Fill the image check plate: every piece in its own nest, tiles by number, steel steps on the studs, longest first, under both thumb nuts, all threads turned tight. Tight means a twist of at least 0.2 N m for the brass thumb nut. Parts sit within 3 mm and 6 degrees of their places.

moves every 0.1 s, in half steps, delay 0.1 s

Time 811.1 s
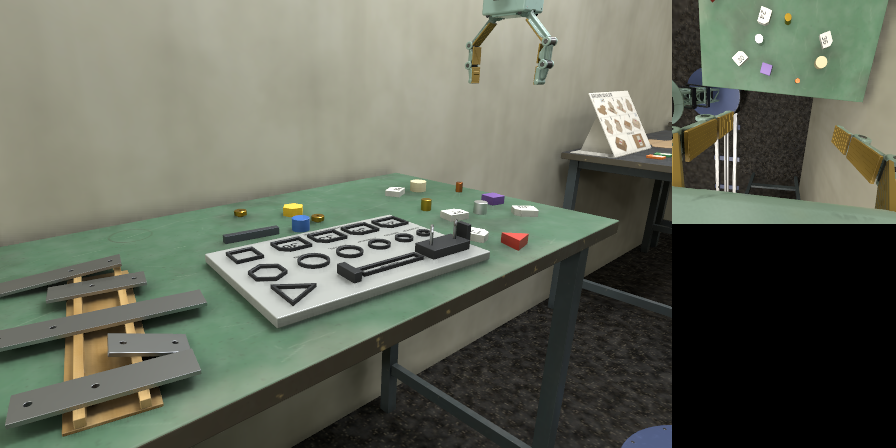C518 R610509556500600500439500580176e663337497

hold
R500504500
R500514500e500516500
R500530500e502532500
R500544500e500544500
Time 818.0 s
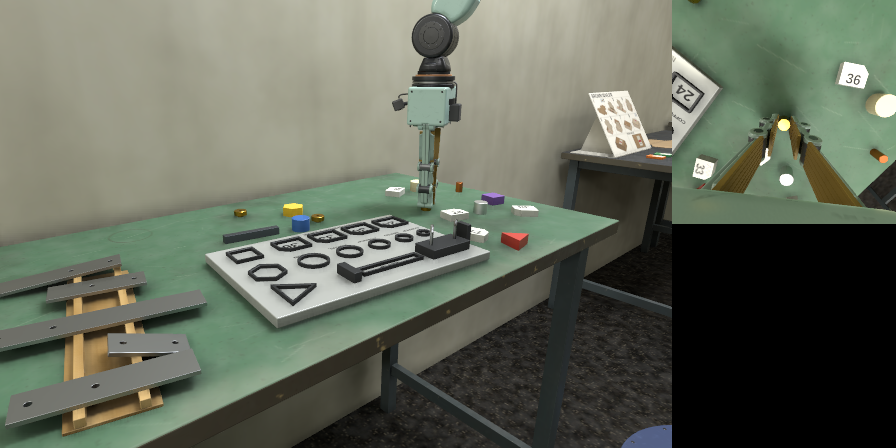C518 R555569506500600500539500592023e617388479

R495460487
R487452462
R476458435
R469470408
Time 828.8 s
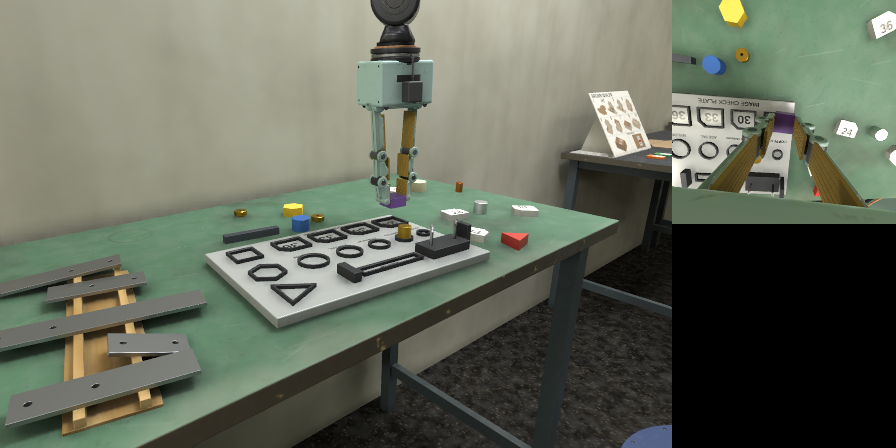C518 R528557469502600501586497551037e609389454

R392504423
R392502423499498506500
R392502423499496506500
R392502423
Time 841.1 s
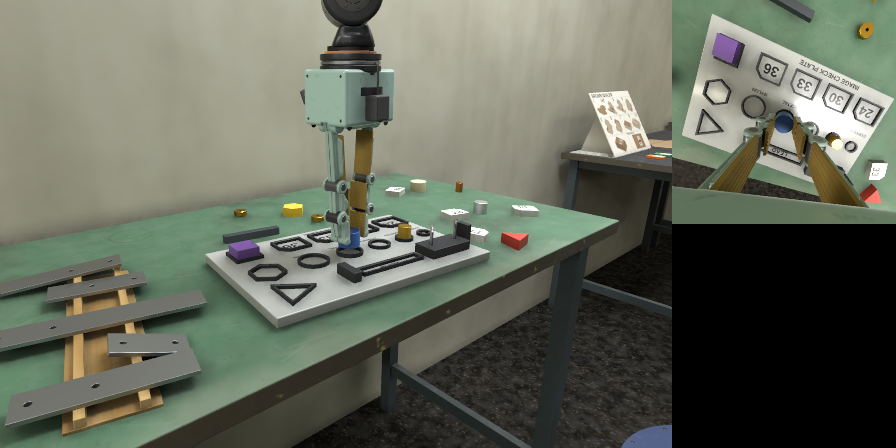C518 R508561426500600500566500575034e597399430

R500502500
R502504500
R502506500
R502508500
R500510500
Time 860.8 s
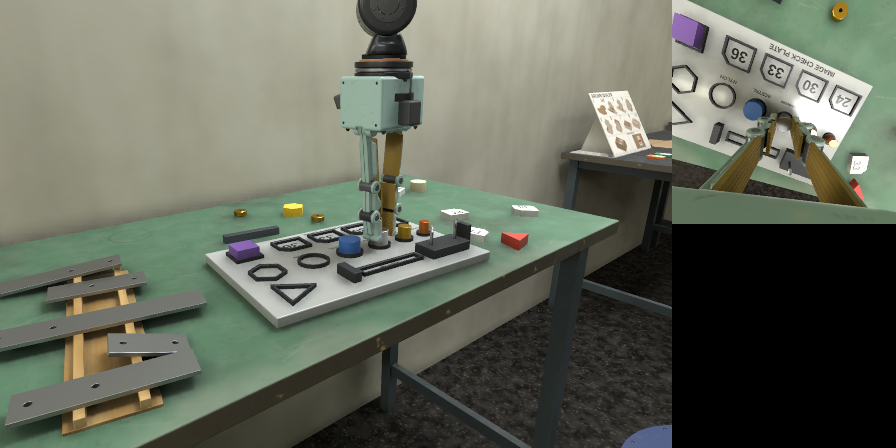C518 R521563435500600500566500575029e603393435

hold
hold
hold
R500502500500500500521
hold
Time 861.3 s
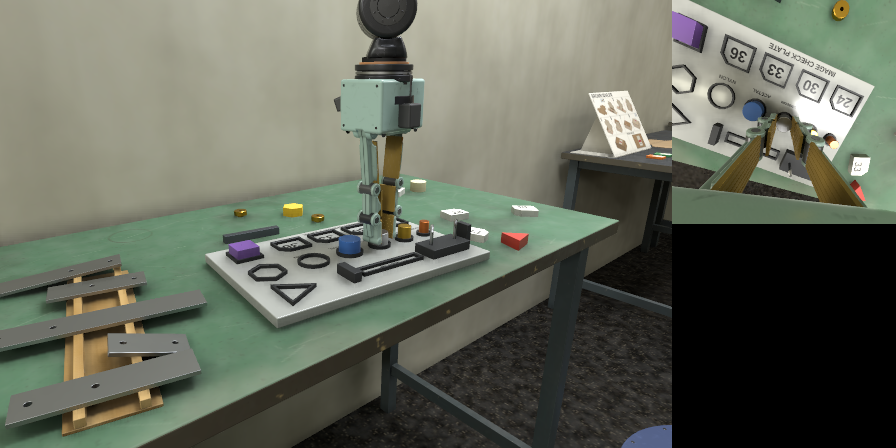C518 R521564435500600500566500575029e602393435

hold
hold
R500498500
R500490500
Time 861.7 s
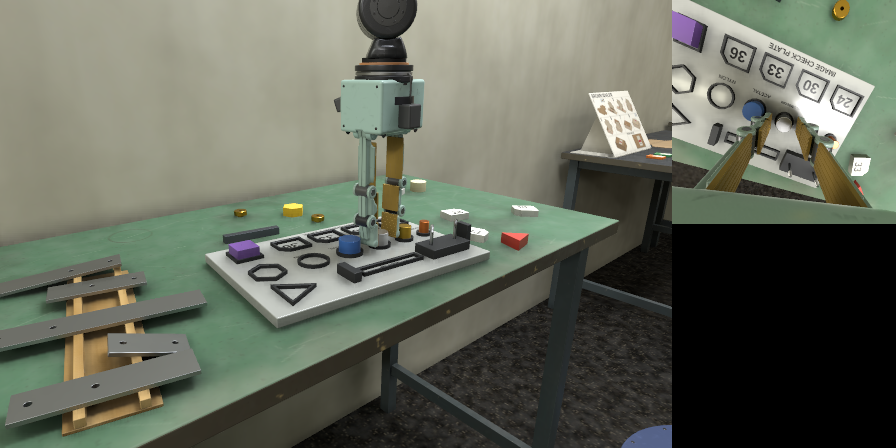C518 R521564435500600500566500575050e602394435

R502480502
R504466511
R507458525
R516466552
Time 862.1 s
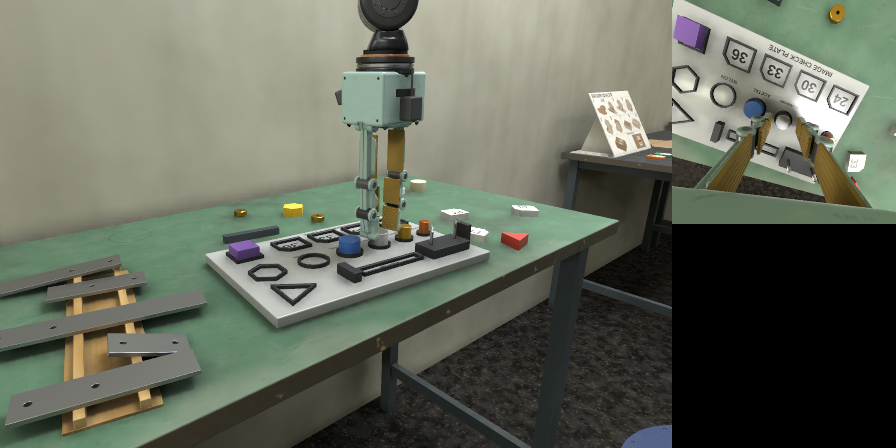C518 R522560436500600500566500575050e604391435

R525480577
R531492600
R535494611
R537500619
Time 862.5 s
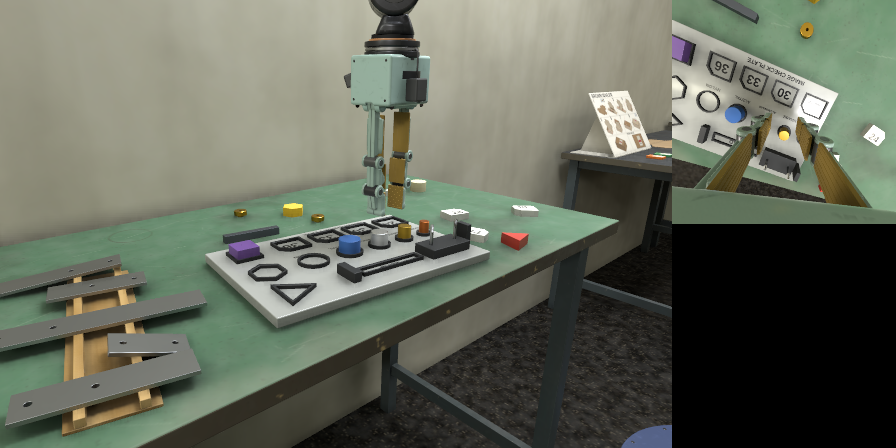C518 R527555451500600500566500575050e610387444

R537500621
R539500623
R537500623
R537500623
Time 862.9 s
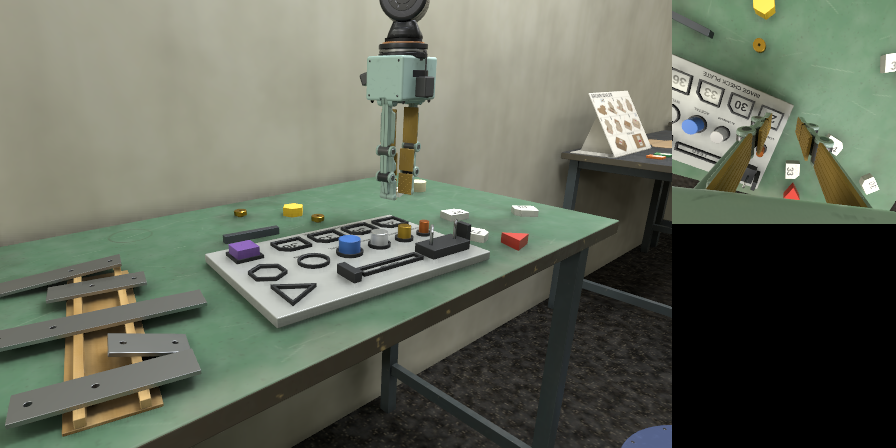C518 R535555477500600499566501575050e614385459

R537500623
R539500623
R537500623
R537500623
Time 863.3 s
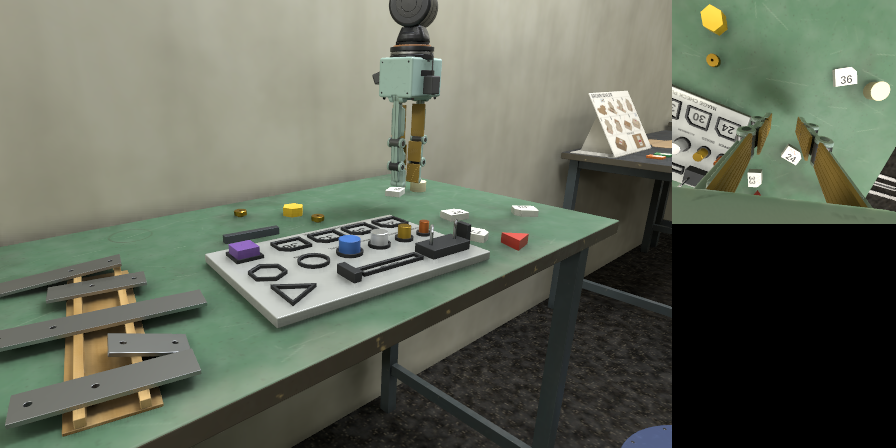C518 R543555503500600498566502575050e619385475

R537500623
R537500623
R537500619
R533502610
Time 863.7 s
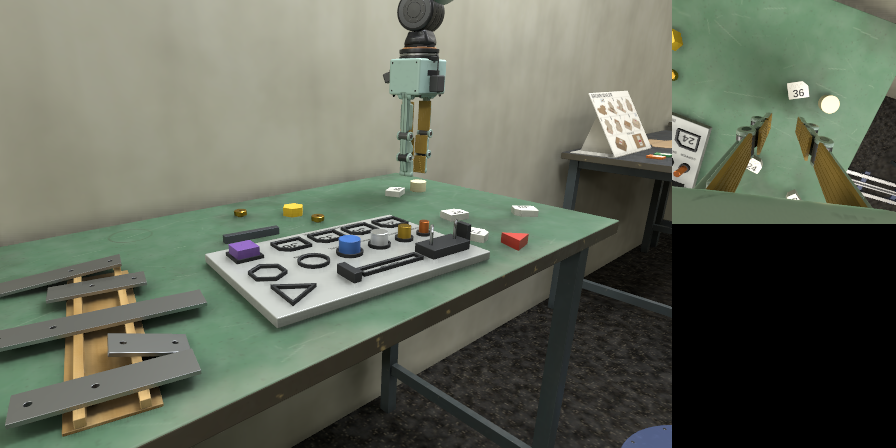C518 R551555530500600498566502575050e624387489

R530502594
R520506565
R511510539
R503518518
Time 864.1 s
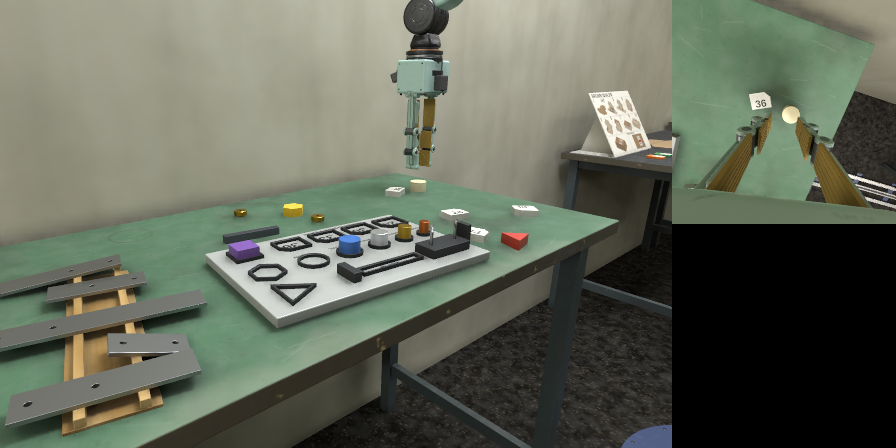C518 R558555549500600498566502575050e627390501

R501522508
R501518504
R498508502
hold
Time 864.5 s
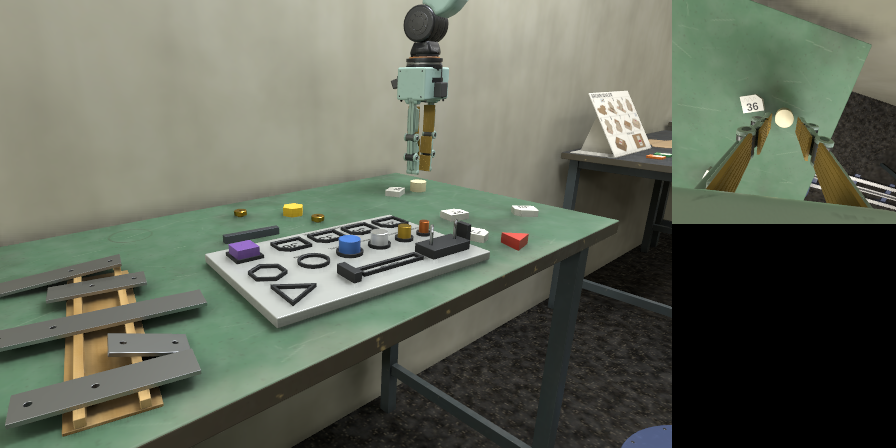C518 R558559552500600499566500575050e626392503

hold
hold
R500500500500500500506
hold
hold
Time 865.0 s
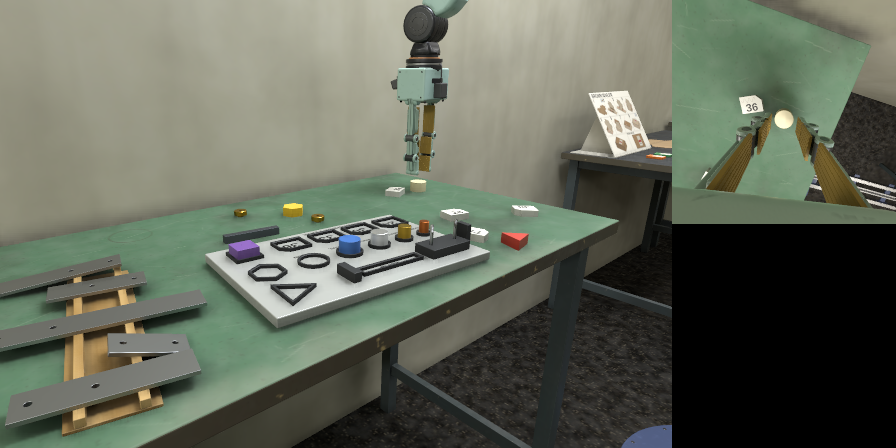C518 R558559552500600500566500575050e626392503

hold
R500502500
R500506500
R500514500
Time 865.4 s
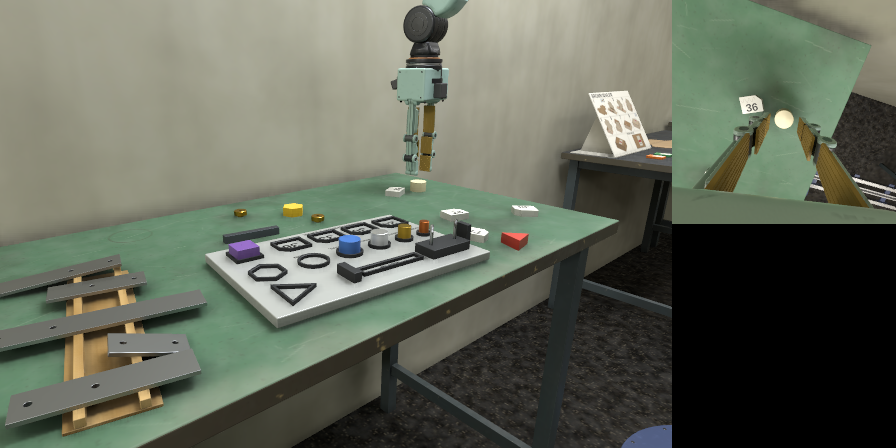C518 R558559552500600500566500575056e626392503

R500526500
R500538500
R502536498
R500526498
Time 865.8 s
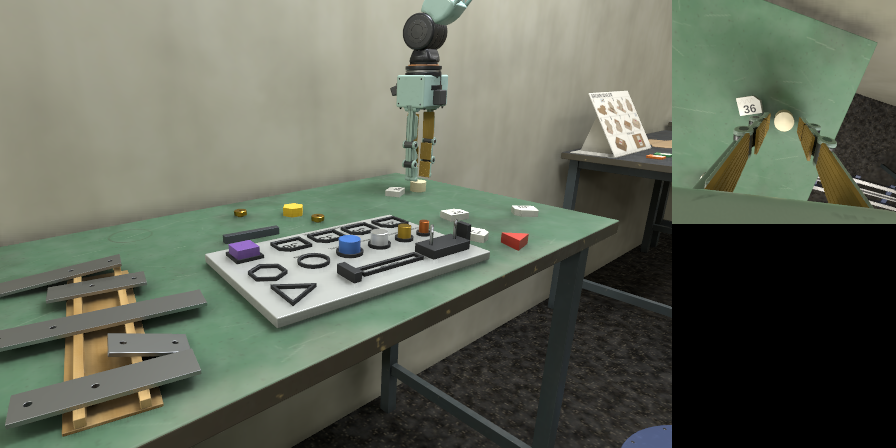C518 R558565552500600500566500575056e624395504

R500512500
R500508500
R502504500
hold
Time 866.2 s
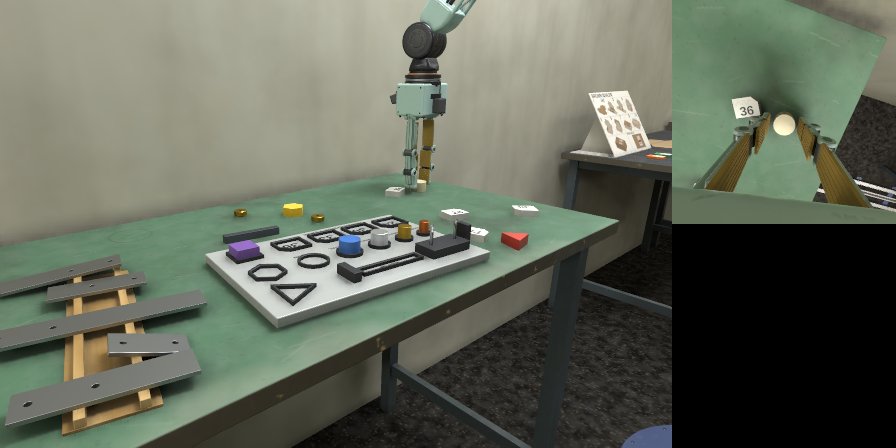C518 R558568552500600500566500575056e622397505

hold
hold
R500500500500500500473
hold
hold
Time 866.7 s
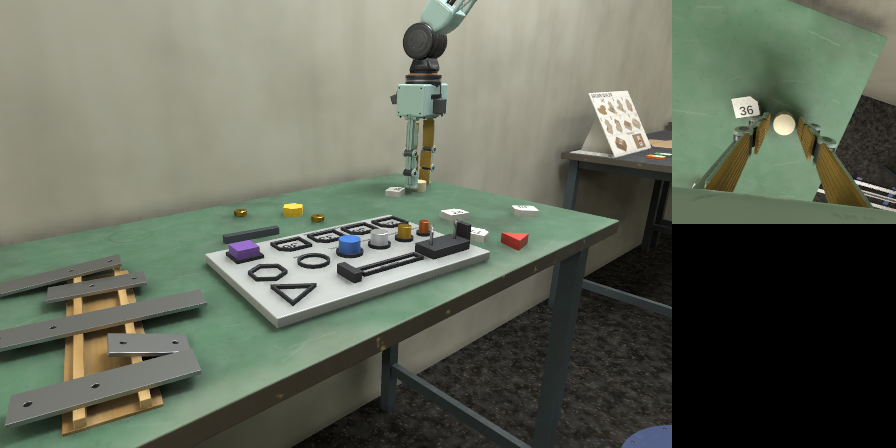C518 R558569552500600500566500575056e622397505

hold
hold
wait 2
R500498500
R498488498
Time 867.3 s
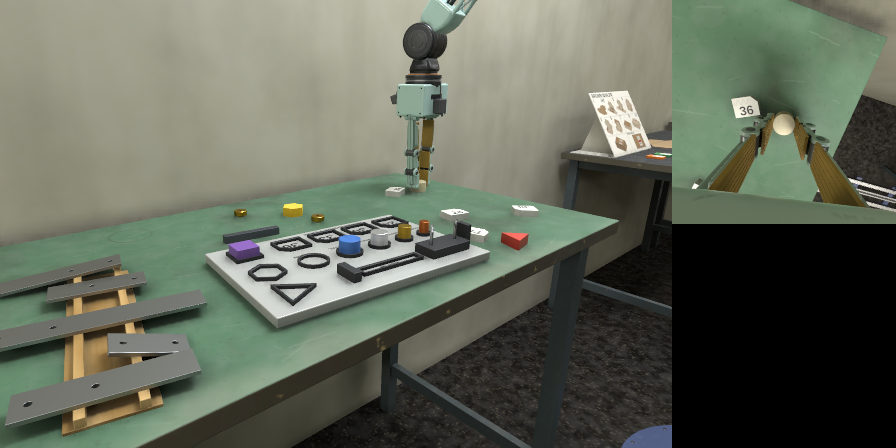C518 R558569552500600500566500575041e622397505

R497468493
R489448476
R479434451
R464440425
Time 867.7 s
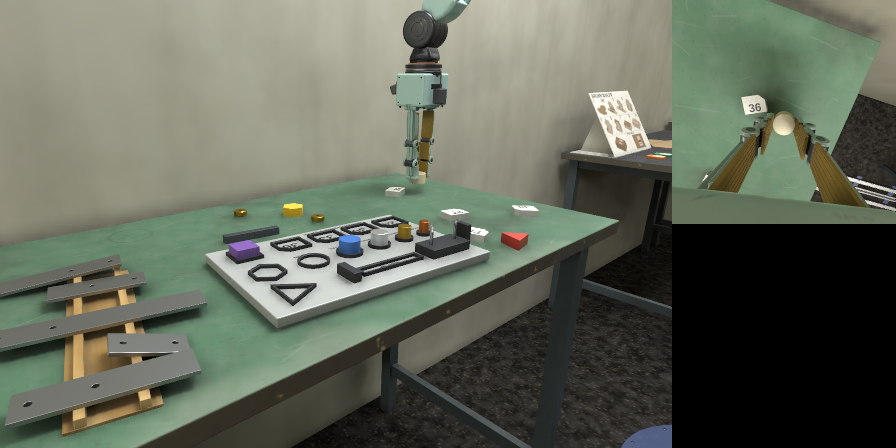C518 R556561549500600500566500575041e624393502

R454458405
R447478392
R446490386
R445494382
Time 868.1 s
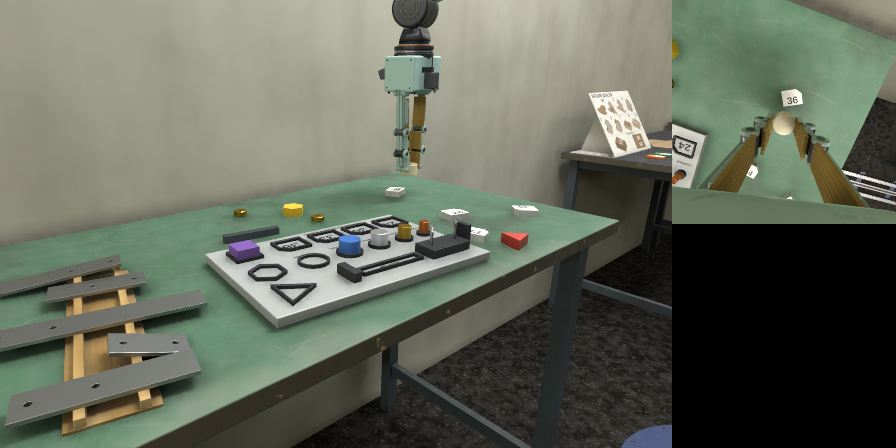C518 R546552528501600501566499575041e623387488

R443500382
R443500380
R443502382
R443502382
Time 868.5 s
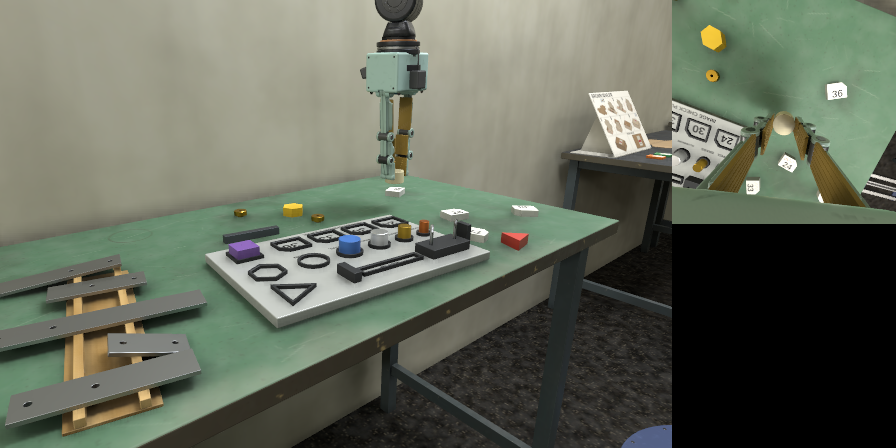C518 R535552503501600501566498575041e616387474

R443502380
R443500380
R443500380
R443500382
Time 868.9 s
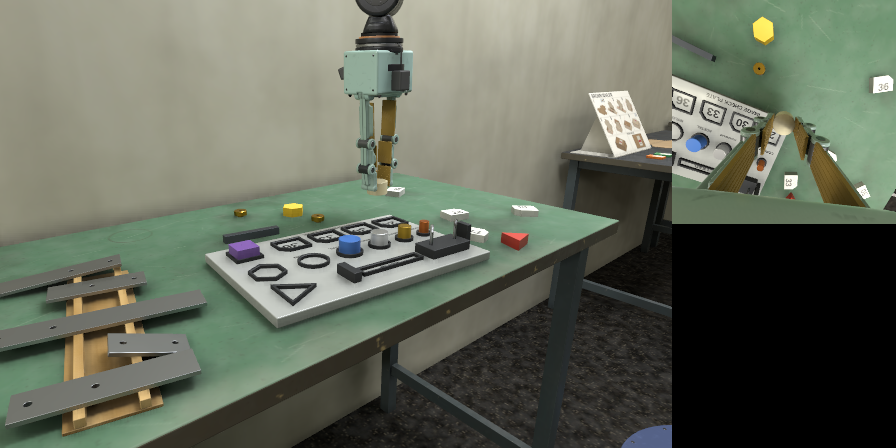C518 R523552477501600501566498575041e609389459

R443502382
R443502382
R443502380
R443500380
